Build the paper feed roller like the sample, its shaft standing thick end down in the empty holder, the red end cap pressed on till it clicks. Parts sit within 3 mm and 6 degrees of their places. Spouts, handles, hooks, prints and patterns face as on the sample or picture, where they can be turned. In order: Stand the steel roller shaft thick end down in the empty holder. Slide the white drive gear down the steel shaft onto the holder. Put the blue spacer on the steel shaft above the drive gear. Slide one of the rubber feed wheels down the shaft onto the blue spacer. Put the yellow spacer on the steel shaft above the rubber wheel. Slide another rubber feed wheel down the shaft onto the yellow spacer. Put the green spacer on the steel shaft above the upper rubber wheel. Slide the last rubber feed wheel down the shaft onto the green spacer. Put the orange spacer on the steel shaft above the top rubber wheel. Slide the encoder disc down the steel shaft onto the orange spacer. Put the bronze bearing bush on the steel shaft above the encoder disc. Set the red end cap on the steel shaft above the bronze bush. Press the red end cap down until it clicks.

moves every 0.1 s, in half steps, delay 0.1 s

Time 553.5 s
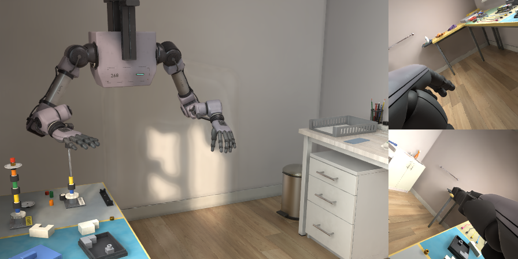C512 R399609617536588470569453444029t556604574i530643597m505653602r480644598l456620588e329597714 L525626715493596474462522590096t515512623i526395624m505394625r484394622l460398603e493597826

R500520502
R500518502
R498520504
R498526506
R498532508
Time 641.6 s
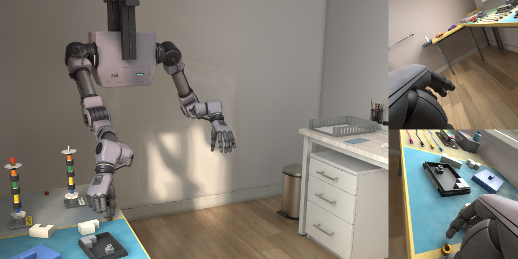C512 R427646586514599495474499404015t515526624i522567626m505544574r489540566l473538560e399584688 L525626715493596474462522590096t515512623i526395624m505394625r484394622l460398603e493597826

R504504500500482524500
R504506500498486518500
R502506500500492510500
R500504500500496504500
Rt501500500
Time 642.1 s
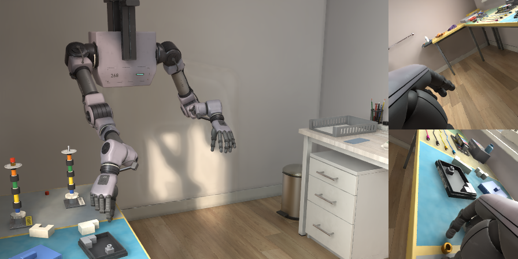C512 R428647586501600496484496401015t514525624i522567626m505544574r489540566l473538560e401581686 L525626715493596474462522590096t515512623i526395624m505394625r484394622l460398603e493597826

hold
hold
R500504500506502500500t500502500i500499500
R500504500510502502500t500505500i500495500
R500504500508500502500t500505500
R498502500t500506500i499495500
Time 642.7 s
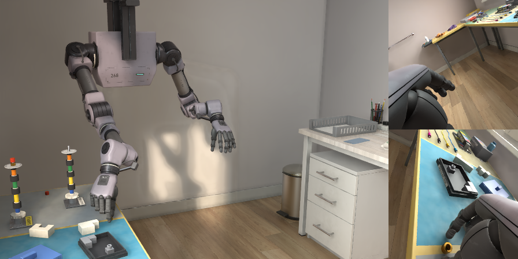C512 R428647586500600500484500401012t515527625i522565626m505544574r489540566l473538560e402578683 L525626715493596474462522590096t515512623i526395624m505394625r484394622l460398603e493597826

Rt500505500i499495500
Rt500504500i499495500
Rt500505500i499494500
Rt500505500i499494500
Rt501503499i500496498m500500499
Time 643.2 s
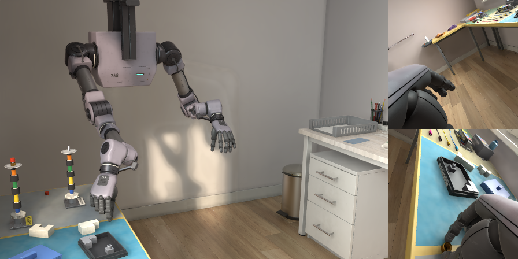C512 R427647586500600501485501401004t515533625i522560626m505544574r489540566l473538560e402578683 L525626715493596474462522590096t515512623i526395624m505394625r484394622l460398603e493597826

Rt501504498i500495497m500500497r500500498l500500498
Rr500500497
Rm500500497l500500497
Ri500496499m500500497r500500497
hold
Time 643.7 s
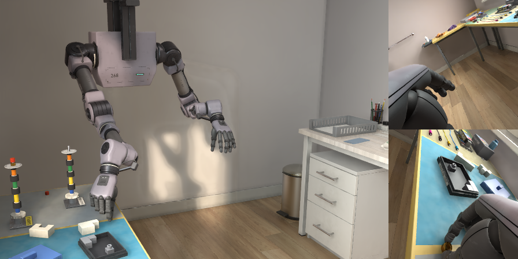C512 R427648586500600501485501401003t515534624i521559625m505544571r489540563l473538557e402578683 L525626715493596474462522590096t515512623i526395624m505394625r484394622l460398603e493597826

Rm500500498r500501498l500501498
R500498502
R500494502
R500490500
R500486498
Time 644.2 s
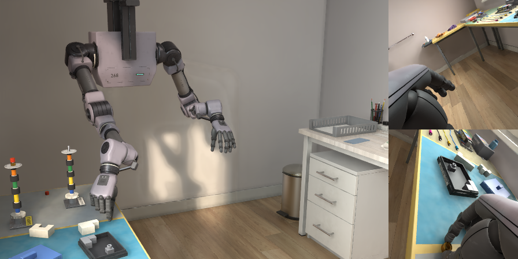C512 R427647586500600501485501401003t515534624i522559625m505544568r489541561l473538555e402579684 L525626715493596474462522590096t515512623i526395624m505394625r484394622l460398603e493597826

R500486500
R502490500
hold
hold
R500498500
